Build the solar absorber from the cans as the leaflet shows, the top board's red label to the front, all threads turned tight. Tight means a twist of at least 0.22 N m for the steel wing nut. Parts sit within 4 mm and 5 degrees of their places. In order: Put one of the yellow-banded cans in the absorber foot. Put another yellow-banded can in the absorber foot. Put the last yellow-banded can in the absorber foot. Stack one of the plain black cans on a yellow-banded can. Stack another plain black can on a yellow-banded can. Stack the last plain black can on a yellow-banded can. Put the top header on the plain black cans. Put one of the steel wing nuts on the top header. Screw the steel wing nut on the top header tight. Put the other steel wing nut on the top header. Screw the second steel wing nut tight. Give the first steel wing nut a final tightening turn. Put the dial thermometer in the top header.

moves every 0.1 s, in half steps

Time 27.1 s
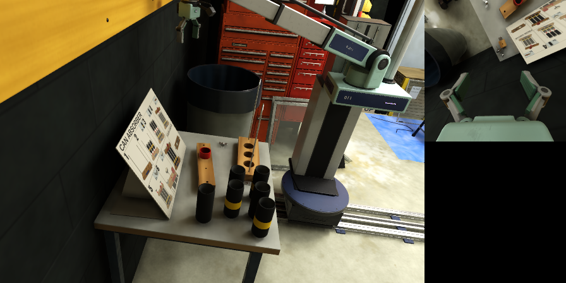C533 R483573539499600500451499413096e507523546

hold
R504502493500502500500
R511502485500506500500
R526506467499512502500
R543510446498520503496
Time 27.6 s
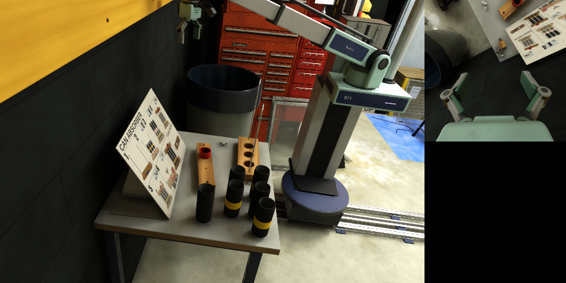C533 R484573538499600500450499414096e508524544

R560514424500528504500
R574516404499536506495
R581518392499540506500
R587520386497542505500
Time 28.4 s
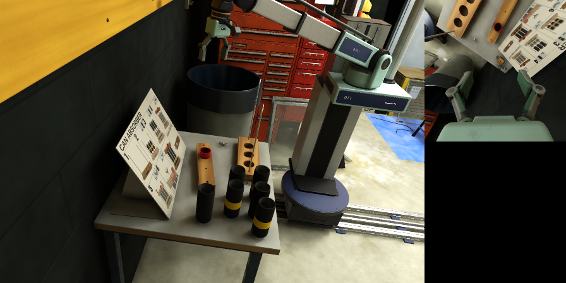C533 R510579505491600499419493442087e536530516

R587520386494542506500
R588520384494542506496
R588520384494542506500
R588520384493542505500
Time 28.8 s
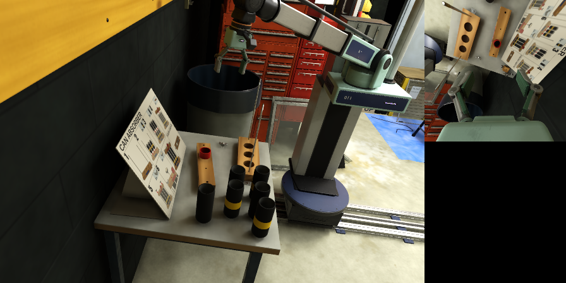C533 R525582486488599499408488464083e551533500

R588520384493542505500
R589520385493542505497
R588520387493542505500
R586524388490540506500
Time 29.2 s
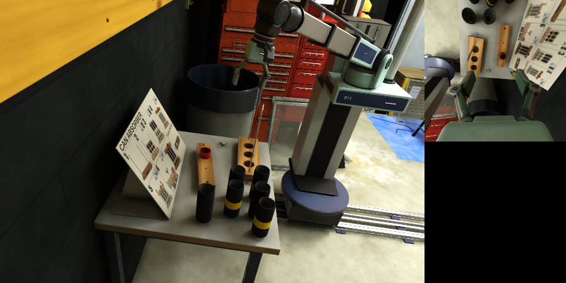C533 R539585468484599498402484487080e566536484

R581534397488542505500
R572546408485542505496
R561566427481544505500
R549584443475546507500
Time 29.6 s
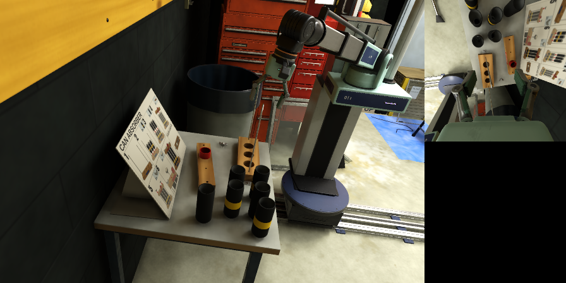C533 R552592452480598495403481512076e579543472

R537606459469546505500
R527622474464546502496
R521634484461546500500
R517640491459548499500
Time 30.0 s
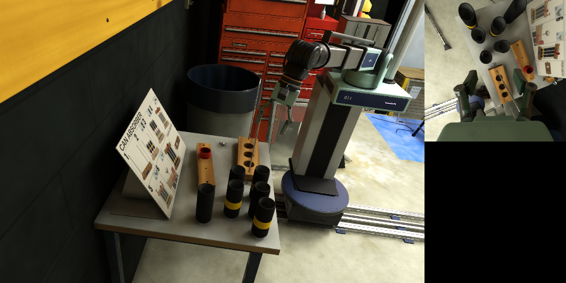C533 R557611446476596483410484540072e587561474

R515634495461544500500
R512622495463540500500
R509598496470532499500
R506570497479522497497
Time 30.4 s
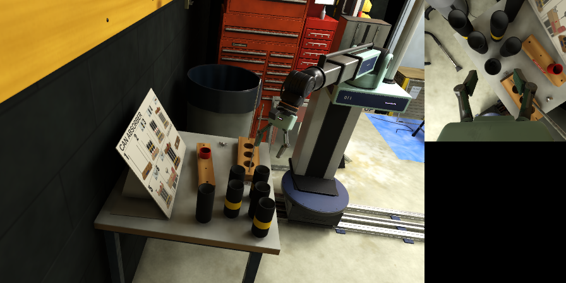C533 R559632445471591470422495562072e592581481

R505542499488514497500
R502520501494506499500
hold
hold
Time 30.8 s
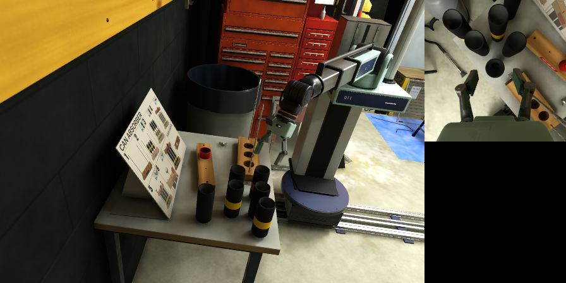C533 R560637445470589467426500567069e594586483

hold
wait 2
R499506497
R498512496
R495526493
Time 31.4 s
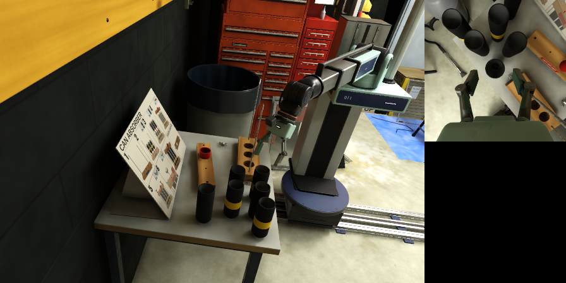C533 R559638445470589467426500567069e593587482

R493538492
R489554487
R488564484
R488566484
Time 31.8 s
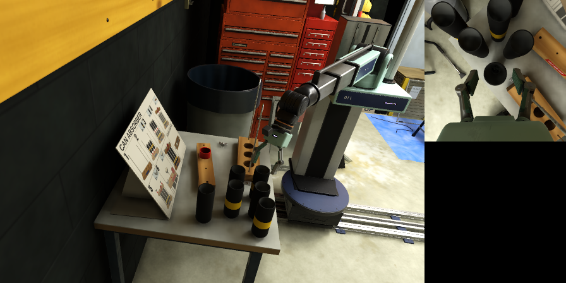C533 R558647443470589467426500567069e592593481

R491564488
R494548494
R497534498
R498518499
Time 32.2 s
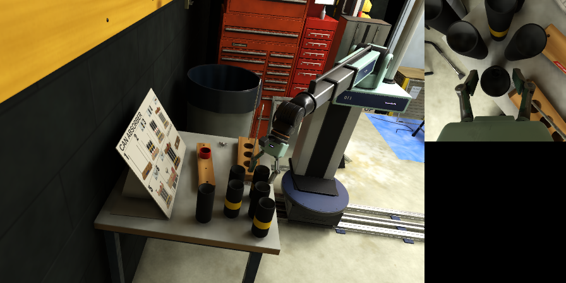C533 R557654442470589467426500567069e591601479

hold
hold
R500502500500500500460
R500502500500500500460
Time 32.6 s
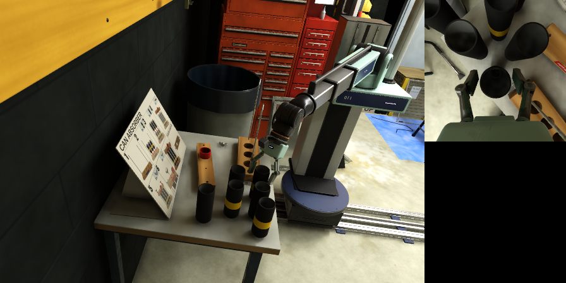C533 R557655442470589467426500567069e591602479

R500502500500500500460
R500502500500500500460
R500502500500500500490
R500502500500500500490
R500502500500500500490
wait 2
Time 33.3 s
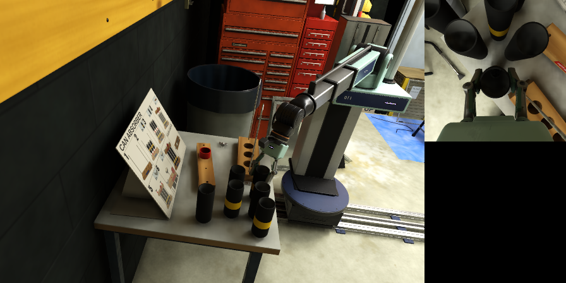C533 R557655442470589467426500567051e591602479

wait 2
R511474513500512496500
R524448530502524492500
R541426556505544487500
R554422578506560485500
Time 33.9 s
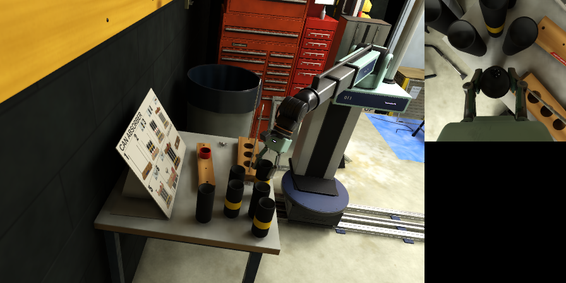C533 R560649446469591471434501575051e594596481

R555434592506570485500
R549444602508576486500
R531460610507576488500
R513476616508578491500
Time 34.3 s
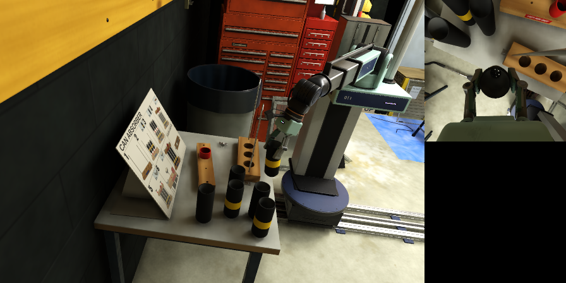C533 R568639462468594487469502595051e602586488

R495492624507578495500
R480506630509578501500
R470514635509578505500
R467518636508578507500
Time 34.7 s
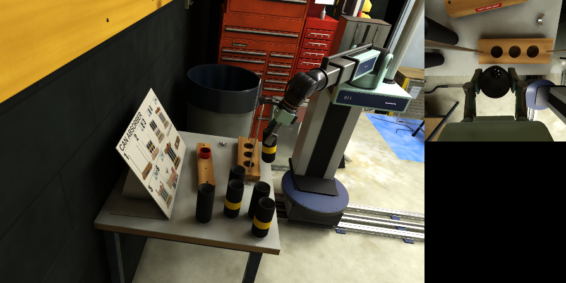C533 R565639482468595505512499599051e601585497

R465518637507576511500
R466518635508574514500
R469516625508568514500
R474514609507560516500
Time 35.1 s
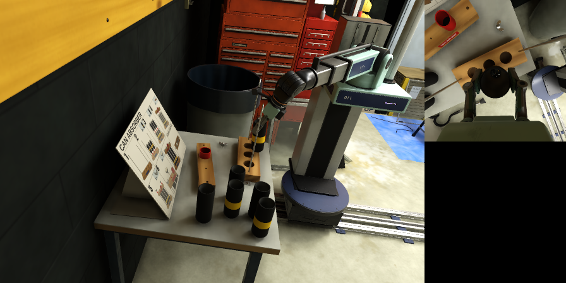C533 R560642504468592522552498585051e597589508

R481510581505546512500
R486506556504532509500
R492504530
hold
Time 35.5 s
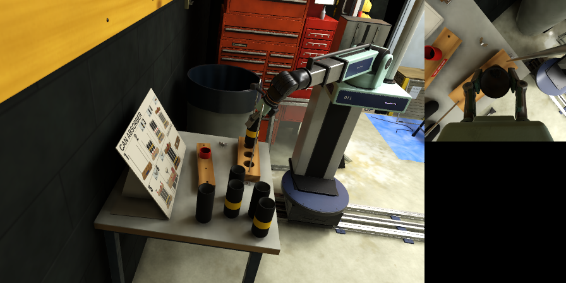C533 R557643515468590531569499572051e594591513

hold
hold
hold
R500506500
R500512500499500502500
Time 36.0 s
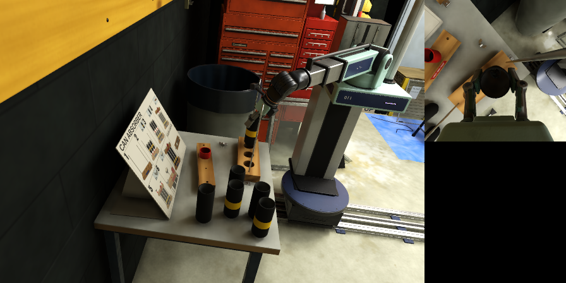C533 R556644516468589532570499572051e594592514

R500520500
R500524500
R500522500
R500520500
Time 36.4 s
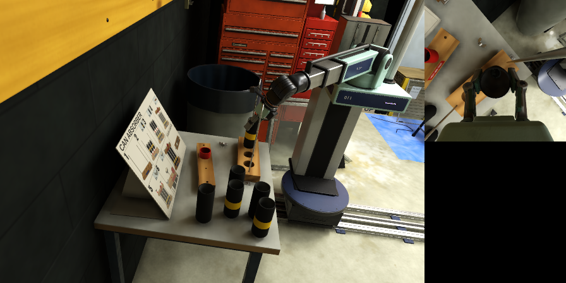C533 R556647516468589531570500572051e594595514

R500516500
R500512500
hold
hold
R500504500500500500511
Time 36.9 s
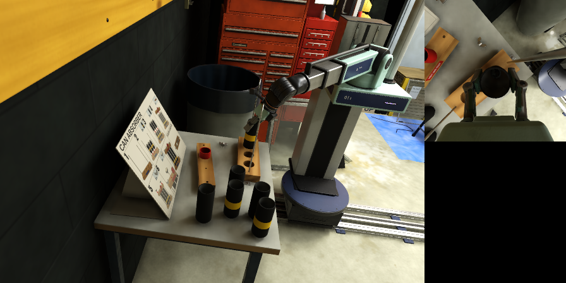C533 R556649516468589531570500572051e594596514

hold
hold
R500502500
hold
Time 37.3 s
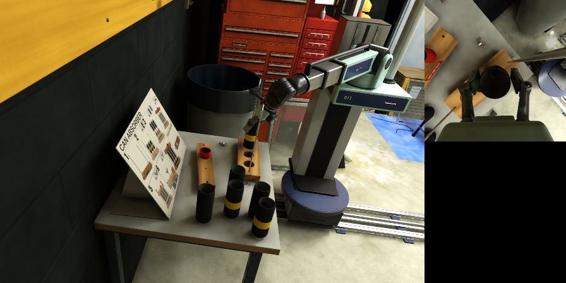C533 R556649516468589532570500572062e594597514

hold
R501488498
R504474498
R506450494
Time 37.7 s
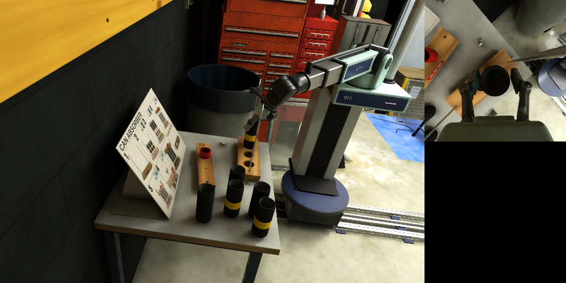C533 R557647516467589531570500572062e594595514

R509432489499498497500
R511430465498488496500
R516442436497476494500
R519464400496462491500
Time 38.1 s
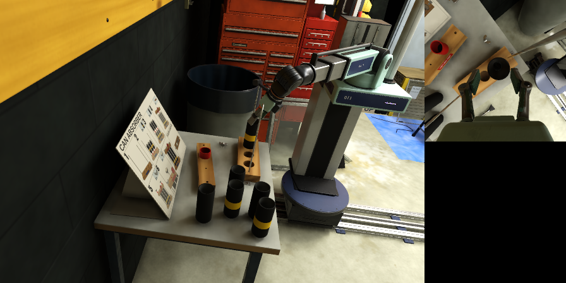C533 R559636509467590528564500577062e596586511

R523484372495450488503
R522494358494442490500
R523500352494438490500
R519500352495438493500
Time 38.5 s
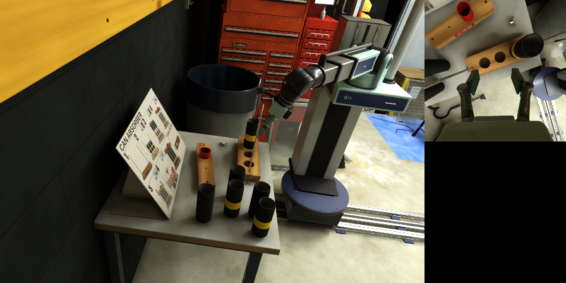C533 R562635490466593517541498591065e599583498

R512500352494438494500
R502500353493438496500
R493500353493438500500
R483500354494438503503
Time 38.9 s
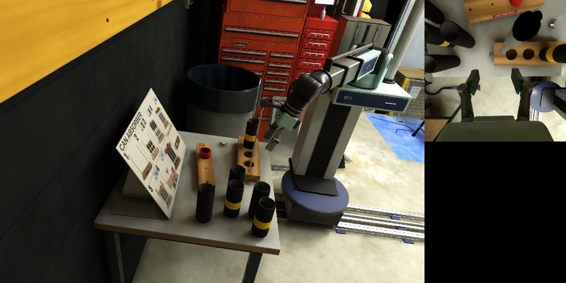C533 R563635463465594500502501600065e600582484

R474500353494438503500
R463500361494438506500
R450502367495438509500
R432506382495438513500
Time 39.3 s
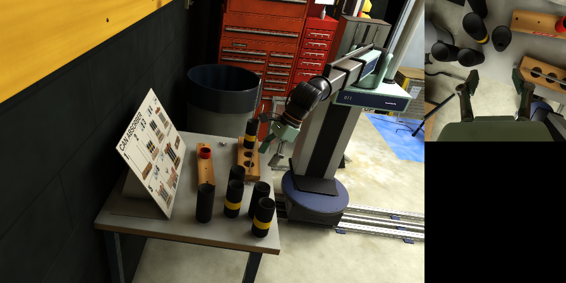C533 R557635440465592485468503595068e594583469

R414508397495440513500
R401508420494444515500
R399508439494450515503
R417506459495462513500
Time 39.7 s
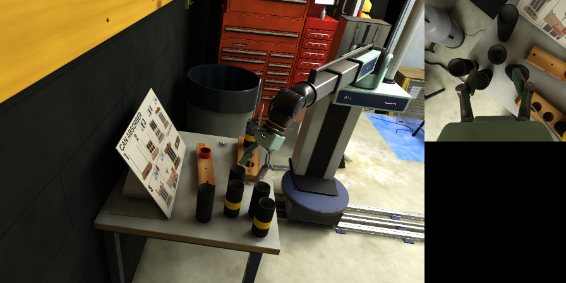C533 R542637426464589471440502580071e581586462

R439506474497474510500
R467502485499486506500
hold
hold
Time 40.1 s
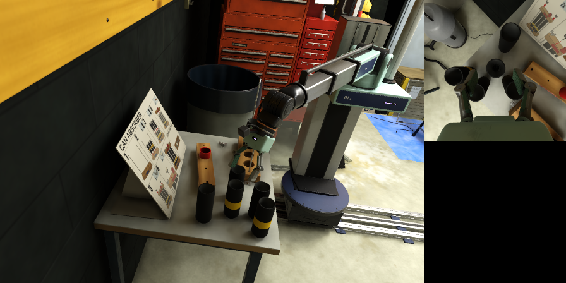C533 R537637424464587467433500574071e574587461

hold
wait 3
R498506499
R497514498
R492526493
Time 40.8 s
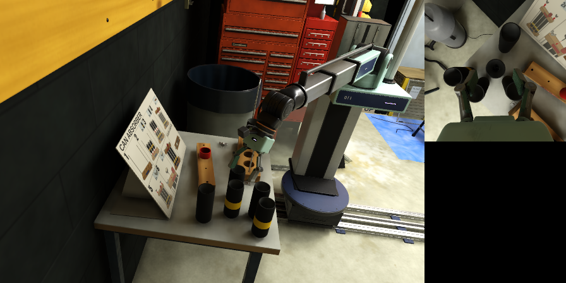C533 R536638423464587467433500575071e574588461

R489538491
R486552488
R483562486
R486566485
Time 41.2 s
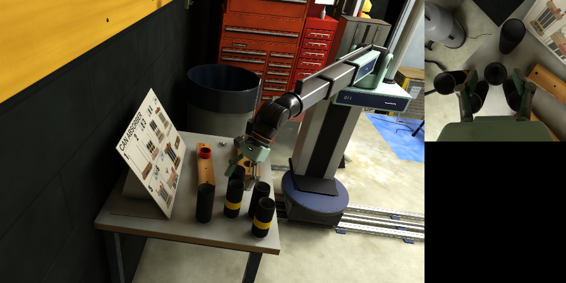C533 R534646421464587468433500575071e572594459

R486564488
R492548493
R498534496500498500460
R500520500500500500460
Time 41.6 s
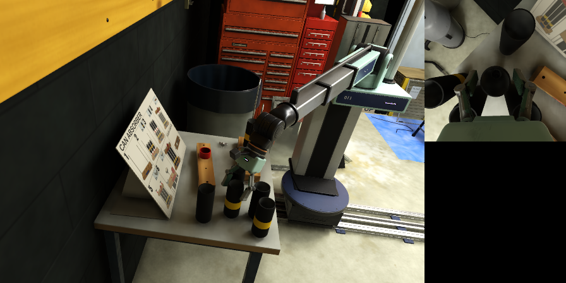C533 R533654420464587467433500574068e570602457

R500510500500500500460
R500504500500500500460
R500504500500500500490
R498504499500500500490
R498504499500500500490
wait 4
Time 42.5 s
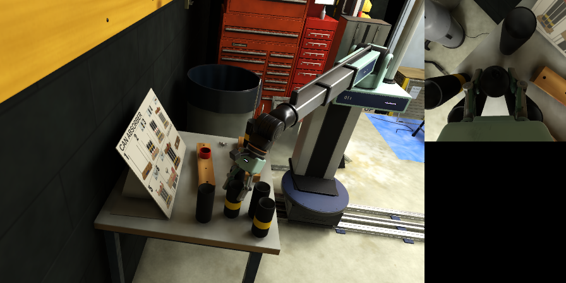C533 R533655420464587467433500574051e570603457

R501468503497498501500
R503432506491498504500
R505392515484496507500
R509374521478494510500
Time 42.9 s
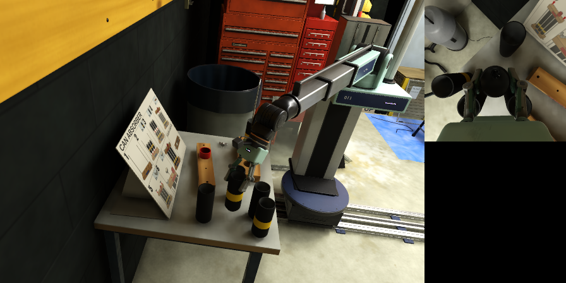C533 R533644422462585462432503573051e571597460

R510368522472492512500
R513368526472494512500
R526376531474496508500
R542394538480500502500
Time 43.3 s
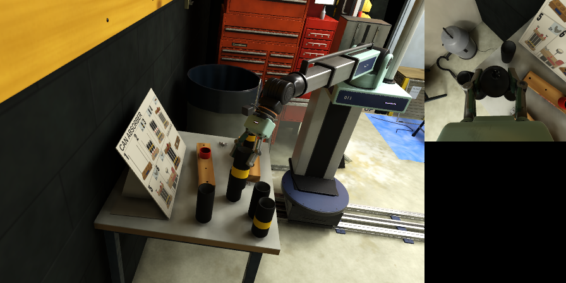C533 R536623426460576449429509570051e575582471

R568422551490502494500
R587450562498506487500
R599484573509504484500
R600508583518502485500
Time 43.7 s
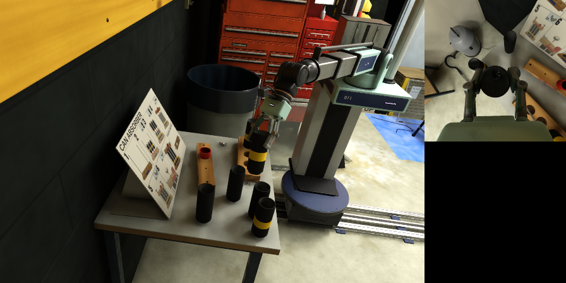C533 R549615436463578450432514572051e586573482

R598526589524500486500
R594536594527500486500
R581544595523500488500
R564554597520502489500
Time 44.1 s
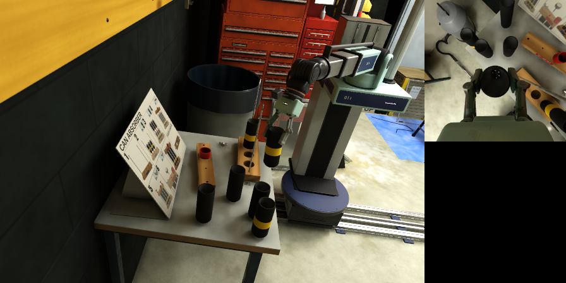C533 R564621452469586461433509573051e598573491

R537566600514504492500
R511574601510506494500
R482576598505508499500
R459574594504508505500
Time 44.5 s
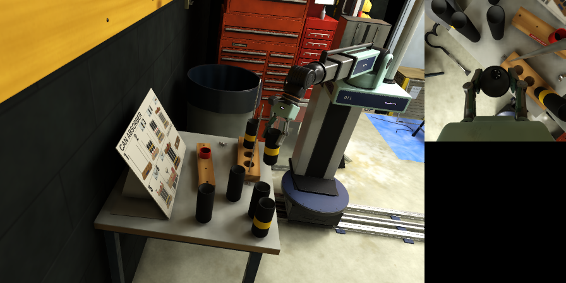C533 R565633468470589466435507576051e601581503

R441566586504506509500
R434558575505506512500
R441542558503504511500
R456530539502502508500
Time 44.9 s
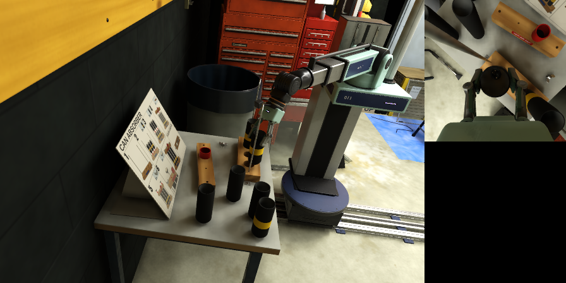C533 R555642479464588469437502578051e596590513

R475514523501502505500
hold
hold
hold
hold
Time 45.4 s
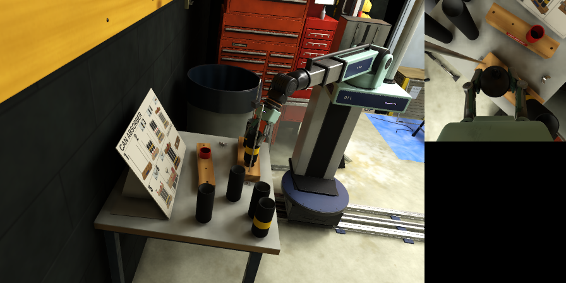C533 R553643481462587469438500578051e594592515

R502506501
R502514501
R503520502
R502524501
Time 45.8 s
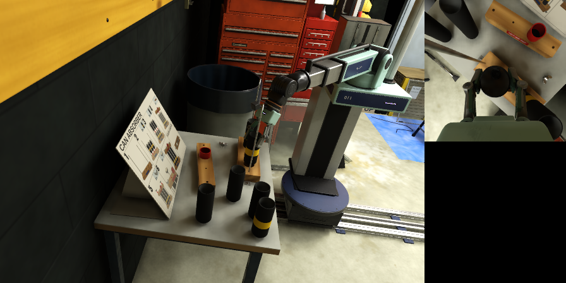C533 R553645482462587469438500578051e594594515

R502522501
R500520500
R500516500
R502512501
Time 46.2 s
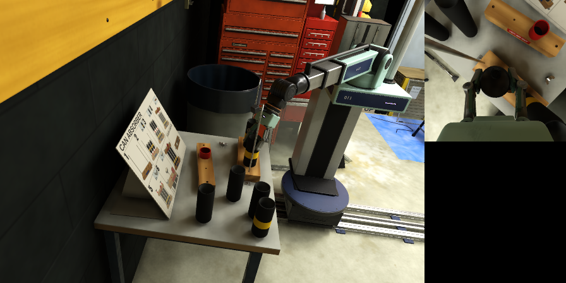C533 R553648482462587469438500578051e595597515

hold
hold
R500504500501500498511
hold
hold
